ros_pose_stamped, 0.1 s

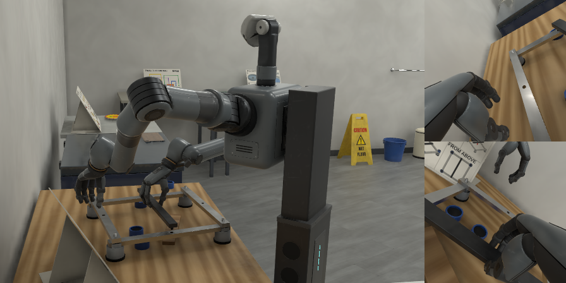R 431 88 100, -6 6 -100, 55 84 2, 24, tips 17 27 123, 25 68 124, 6 68 124, -14 67 121. L 495 334 165, 0 1 -100, -95 30 0, 44, tips 17 -17 124, 26 -77 125, 6 -77 125, -15 -77 121. Base. Camera -602 1421 712, 50 -84 -22, -86 -52 3
right_pose: {position: {x: 0.4311, y: 0.0883, z: 0.0996}, orientation: {x: -0.286, y: -0.957, z: -0.021, w: 0.036}}
right_gripper: {position: 0.0241}
right_thumb: {thumb_x: 0.0170, thumb_y: 0.0270, thumb_z: 0.1231}
right_index: {index_x: 0.0254, index_y: 0.0676, index_z: 0.1244}
right_middle: {middle_x: 0.0056, middle_y: 0.0676, middle_z: 0.1243}
right_ring: {ring_x: -0.0144, ring_y: 0.0669, ring_z: 0.1208}
left_pose: {position: {x: 0.4950, y: 0.3335, z: 0.1654}, orientation: {x: -0.592, y: 0.806, z: 0.002, w: 0.002}}
left_gripper: {position: 0.0439}
left_thumb: {thumb_x: 0.0172, thumb_y: -0.0167, thumb_z: 0.1238}
left_index: {index_x: 0.0263, index_y: -0.0773, index_z: 0.1247}
left_middle: {middle_x: 0.0056, middle_y: -0.0769, middle_z: 0.1245}
left_ring: {ring_x: -0.0153, ring_y: -0.0772, ring_z: 0.1207}
base: {forward: 0.0000, left: 0.0000, turn_left: 0.000}

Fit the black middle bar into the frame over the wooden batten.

right_pose: {position: {x: 0.4317, y: 0.0886, z: 0.0945}, orientation: {x: -0.286, y: -0.958, z: -0.019, w: 0.032}}
right_gripper: {position: 0.0091}
right_thumb: {thumb_x: 0.0203, thumb_y: 0.0561, thumb_z: 0.1128}
right_index: {index_x: 0.0245, index_y: 0.0503, index_z: 0.1190}
right_middle: {middle_x: 0.0056, middle_y: 0.0595, middle_z: 0.1215}
right_ring: {ring_x: -0.0144, ring_y: 0.0613, ring_z: 0.1191}
left_pose: {position: {x: 0.4949, y: 0.3335, z: 0.1656}, orientation: {x: -0.592, y: 0.806, z: 0.002, w: 0.002}}
left_gripper: {position: 0.0438}
left_thumb: {thumb_x: 0.0173, thumb_y: -0.0168, thumb_z: 0.1238}
left_index: {index_x: 0.0260, index_y: -0.0772, index_z: 0.1246}
left_middle: {middle_x: 0.0056, middle_y: -0.0774, middle_z: 0.1245}
left_ring: {ring_x: -0.0152, ring_y: -0.0773, ring_z: 0.1206}
